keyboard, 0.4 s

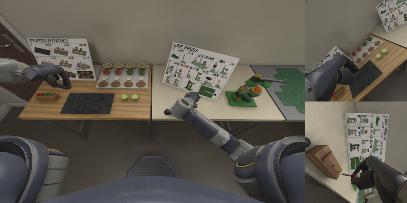R 255 580 341, 69 72 -1, 3 -2 100, 2, tips 15 35 124, 16 59 126, 6 45 63, -10 43 56, -22 42 50. L -358 365 297, 0 100 0, -17 0 -99, 0, tips 16 -49 121, 21 -54 126, 6 -47 124, -10 -43 56, -22 -42 51. Base. Head 0 58. Camera 699, 0 85 53, 100 0 0

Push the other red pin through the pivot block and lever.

R> d55 r35 s12 i8 e8 j8 x2
